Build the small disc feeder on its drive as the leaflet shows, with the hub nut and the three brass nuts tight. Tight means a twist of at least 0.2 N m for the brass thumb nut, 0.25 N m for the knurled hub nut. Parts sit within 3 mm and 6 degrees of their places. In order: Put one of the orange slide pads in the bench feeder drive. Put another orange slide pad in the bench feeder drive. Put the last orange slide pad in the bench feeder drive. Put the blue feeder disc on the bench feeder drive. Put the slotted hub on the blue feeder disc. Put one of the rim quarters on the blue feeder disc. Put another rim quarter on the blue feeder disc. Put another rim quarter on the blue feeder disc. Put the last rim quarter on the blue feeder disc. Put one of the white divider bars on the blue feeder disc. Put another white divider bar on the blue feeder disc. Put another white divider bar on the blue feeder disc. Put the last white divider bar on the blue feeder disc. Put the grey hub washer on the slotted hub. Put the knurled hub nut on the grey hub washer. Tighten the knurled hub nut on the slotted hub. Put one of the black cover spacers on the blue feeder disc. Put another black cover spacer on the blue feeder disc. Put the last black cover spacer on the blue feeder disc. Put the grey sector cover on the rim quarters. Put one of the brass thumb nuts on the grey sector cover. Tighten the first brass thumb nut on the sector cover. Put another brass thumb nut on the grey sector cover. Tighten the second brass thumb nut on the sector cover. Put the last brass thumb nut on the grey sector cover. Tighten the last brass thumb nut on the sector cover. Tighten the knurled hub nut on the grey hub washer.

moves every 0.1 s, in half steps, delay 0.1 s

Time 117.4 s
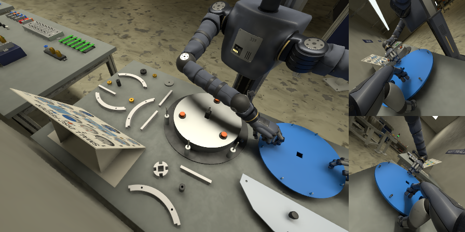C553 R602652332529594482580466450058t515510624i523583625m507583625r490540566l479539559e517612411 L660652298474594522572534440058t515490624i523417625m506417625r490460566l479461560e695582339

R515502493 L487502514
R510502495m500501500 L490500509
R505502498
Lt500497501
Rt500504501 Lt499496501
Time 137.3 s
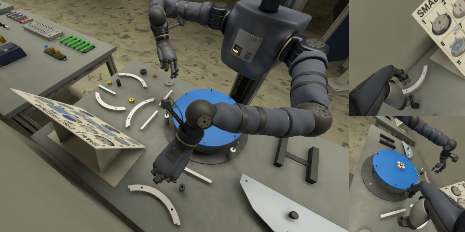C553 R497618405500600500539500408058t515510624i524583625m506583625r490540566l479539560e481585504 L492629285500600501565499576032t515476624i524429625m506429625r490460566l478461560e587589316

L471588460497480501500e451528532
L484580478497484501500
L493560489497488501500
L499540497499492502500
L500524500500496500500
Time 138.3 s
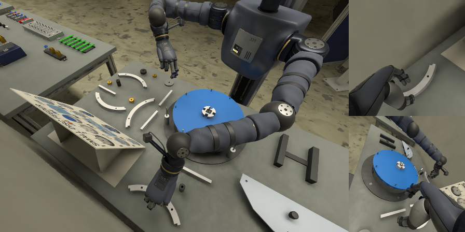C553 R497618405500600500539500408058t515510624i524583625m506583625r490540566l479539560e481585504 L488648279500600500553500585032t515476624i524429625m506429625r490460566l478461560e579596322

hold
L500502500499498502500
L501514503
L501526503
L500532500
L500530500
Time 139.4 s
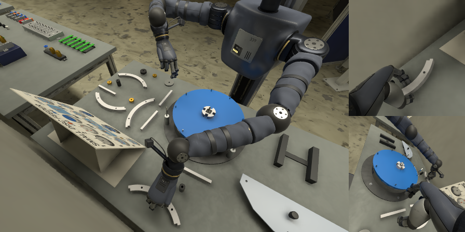C553 R497618405500600500539500408058t515510624i524583625m506583625r490540566l479539560e481585504 L488657279500600500553500585018t515470625i524437626m506437626r490460566l478461560e579601323

Lt501488495i499502498m500504496r500500498l501500498
Lt502478492i498507497m499508495r500500497
Lt503477491i498510496m499511495r500500497l501500497
Li499512496m499512495r500500497
Lt502478492r500500497l501500497
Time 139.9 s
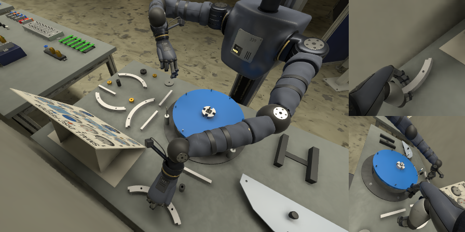C553 R497618405500600500539500408058t515510624i524583625m506583625r490540566l479539560e481585504 L488657279500600500553500585015t515467623i523436625m506437625r490460563l479461557e579601323

Lm500512495r500500497
Lr500500497l500500498
Lr500499497l500500498
hold
Lr500499498l500499498
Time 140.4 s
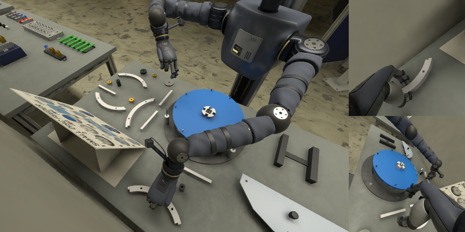C553 R497618405500600500539500408058t515510624i524583625m506583625r490540566l479539560e481585504 L488657279500600500553500585015t515467624i524437625m506437625r490460558l479461553e579601323

hold
hold
L502498501r499499499l500499499
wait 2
L500498500r500498499l500499500
hold
L500480500500504500500
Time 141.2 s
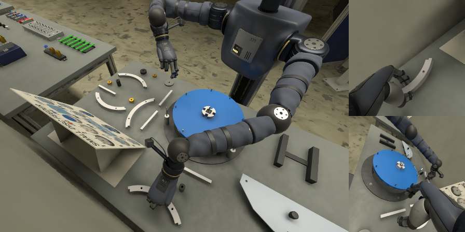C553 R497618405500600500539500408058t515510624i524583625m506583625r490540566l479539560e481585504 L488656279500600500553500585015t515467624i524437625m506437625r490457556l478458551e579601323

L500458500500506500500
L502442501500516500500
L503442503500528500500
L506446502500536500500e527474478
L506448502500538500500
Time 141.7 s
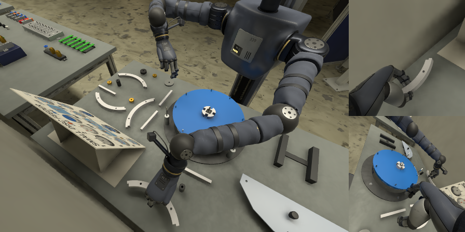C553 R497618405500600500539500408058t515510624i524583625m506583625r490540566l479539560e481585504 L488645280500600500565500576015t515467624i524437625m506437625r490457556l478458551e583595319

L509448505500536500500
L510448508500536500500
L514448509500536500500
L517450512501536503500
L521454514502536501500
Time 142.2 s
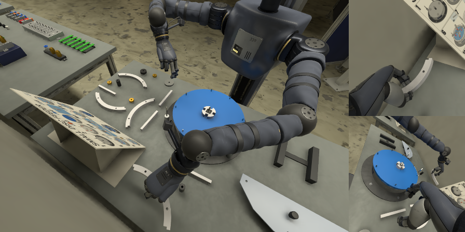C553 R497618405500600500539500408058t515510624i524583625m506583625r490540566l479539560e481585504 L491631282500600499587500549015t515467624i524437625m506437625r490457556l478458551e590591314

L524456517500538500500
L527458520500538500500
L533464522500536500500
L536470525502536501500
L538474526503536499500
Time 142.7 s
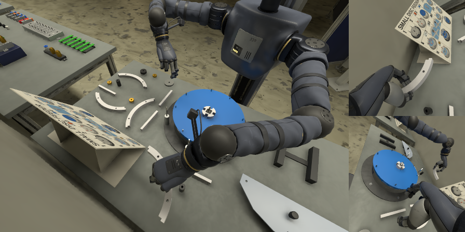C553 R497618405500600500539500408058t515510624i524583625m506583625r490540566l479539560e481585504 L498620287499600499599501516015t515467624i524437625m506437625r490457556l478458551e598590311

L540480526501536498500e534492488
L541484527500536500500e532496488
L543488528500536500500
L543492530502536501500
L543498530503536499500
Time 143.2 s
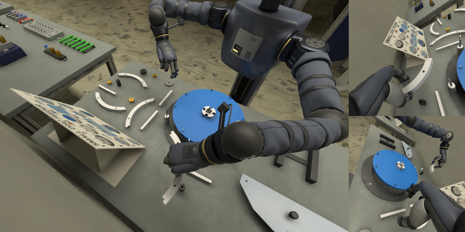C553 R498618405500600500539500408058t515510624i524583625m506583625r490540566l479539560e481585504 L510616295499600500598501479015t515467624i524437625m506437625r490457556l478458551e606590308

L543498530501538498500
L543498530501538498500
L545500530502536501500
L545500530502536501500
L543500530501536498500
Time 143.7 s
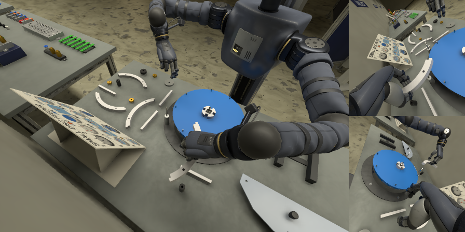C553 R497618405500600500539500408058t515510624i524583625m506583625r490540566l479539560e481585504 L521616303499600500586501450015t515467624i524437625m506437625r490457556l478458551e613593307

L543498530501536498500
L542498532501536498500e520496496
L543500530501536498500e516498497
L543500530500536500500e513506498
L543500530502538501500e515506499
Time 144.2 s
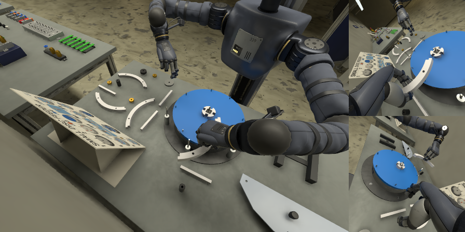C553 R497618405500600500539500408058t515510624i524583625m506583625r490540566l479539560e481585504 L532616311500600500564500424015t515467624i524437625m506437625r490457556l478458551e618594306

L543502530503538499500
L543504530501536498500
L543508530500536500500
L540516526500536500500
L534526524501536498500
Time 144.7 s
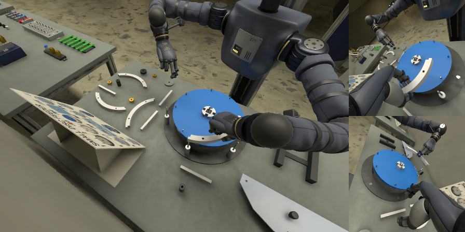C553 R497618405500600500539500408058t515510624i524583625m506583625r490540566l479539560e481585504 L545618320499600500531500405015t515467624i524437625m506437625r490457556l478458551e622596306

L522538516501526498500
L510550508501512498500
L503544503
L502528501
L500514500
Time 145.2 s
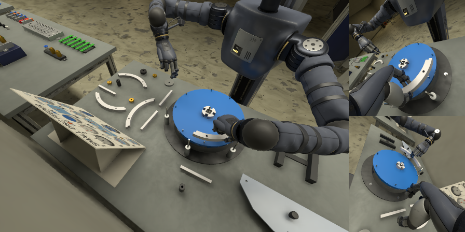C553 R497618405500600500539500408058t515510624i524583625m506583625r490540566l479539560e481585504 L548628322501600500519500402015t515467624i524437625m506437625r490457556l478458551e623600306

hold
hold
hold
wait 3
L500500500501500503500
L501502498503502503500
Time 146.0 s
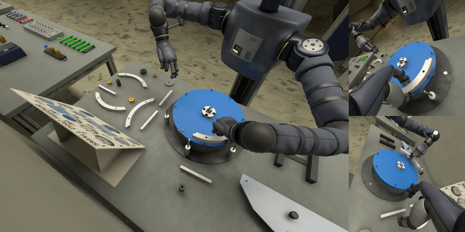C553 R497618405500600500539500408058t515510624i524583625m506583625r490540566l479539560e481585504 L548629322500600501519501402015t515467624i524437625m506437625r490457556l478458551e623601307

L501506496506502502500
L501508498
L500510500
L499510502
L501508504
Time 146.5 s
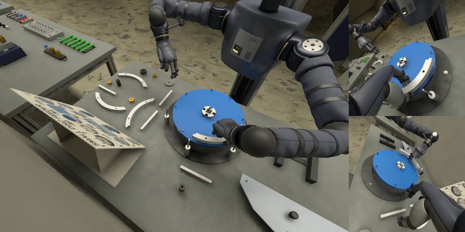C553 R497618405500600500539500408058t515510624i524583625m506583625r490540566l479539560e481585504 L548631322499600503519503402015t515467624i524437625m506437625r490457556l478458551e624602307

L501506503
L500508500e504496499
L500510500
L500510500
L500510500
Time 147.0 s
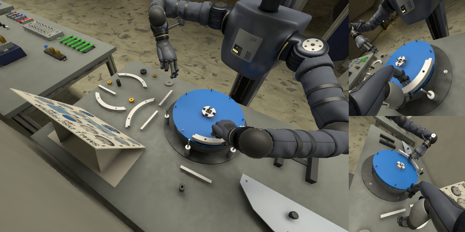C553 R497618405500600500539500408058t515510624i524583625m506583625r490540566l479539560e481585504 L548634322499600503519503402015t515467624i524437625m506437625r490457556l478458551e624602307

L500510500
L500508500
L500504500
hold
hold
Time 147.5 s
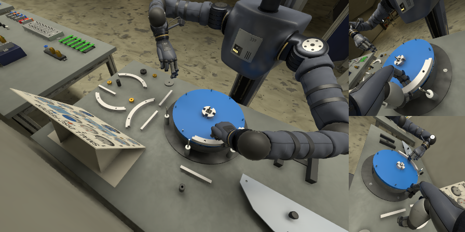C553 R497618405500600500539500408058t515510624i524583625m506583625r490540566l479539560e481585504 L548636322499600503519503402015t515467624i524437625m506437625r490457556l478458551e624603307

Lt501481494i498510497m499510497
L502500501t500492498i499504499m500504499
Lt500501500i500499500m500499500
Lt500502500i501498500m500498500
Lt500503500i500497500m500497500
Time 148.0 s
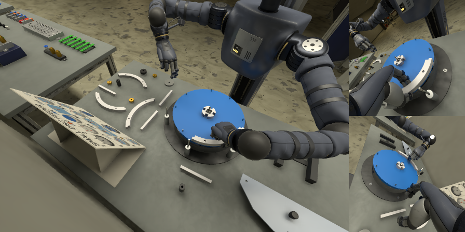C553 R497618405500600500539500408058t515510624i524583625m506583625r490540566l479539560e481585504 L548636322499600503519503402020t515470624i524435625m506435626r490457556l478458551e625603307

Lt500503500i500496500m500496500
L500500500t500506500i500495500m500496499r500502504l501502502
Li500498500r500501503l500501503
Li500499500m500498500r500502506l501502505
R494496498500498500500t500506500i500494500m500495500 L500492500t500502500r500500504l500501504
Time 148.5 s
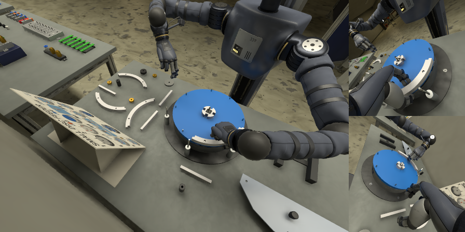C553 R497618405500600500539500408058t515510624i524583625m506583625r490540566l479539560e481585504 L548636322499600503519503402030t515476624i524430625m506430625r490458560l478460555e625603307

R475488487500494500500t500512500i500488500m500488500 L500472500500498500500r500500504l500500502
R452484473500488500500t500512500i500489500m500488500 L503452499500492500500r500500502l500500502
R429488460500482500500t500504500i500498500m500499500l500500499 L508444494500480500500r500500502
R415496453500480500500t500499500i500499500m501500500 L514448490498470499500
R409502451500478500500t500501500i500499500m500499500e484500425 L524454485498468499500r500501501l501500501
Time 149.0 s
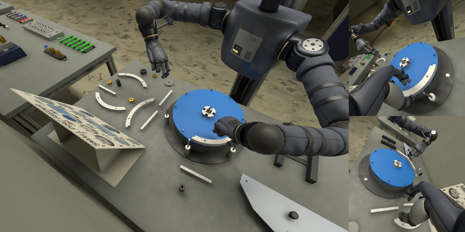C553 R483615397500600500550500413038t515521625i524573625m506574625r490540566l479539559e478586493 L549625321499600502532503405031t515477624i524430625m506430625r490459564l478460558e628599306

R411508452500478500500t501510498i500494499m500493499r500501498l500501499e487498417 L534462480500468500500r500501501
R413518453499478502500t500503500i500498500m500498500r500501500l500500501e494506415 L545472475500466500500r500501501l500500501
R420536457499480502500t500506499i500497500m500498500r500501500l501500500e497514412 L548484470498466499500
R430560463499480502500t500497501i500501501m500501501r500500501l500500501e502516420 L549492468498468499500r500500501
R444578472499478502500 L548498470501468498500
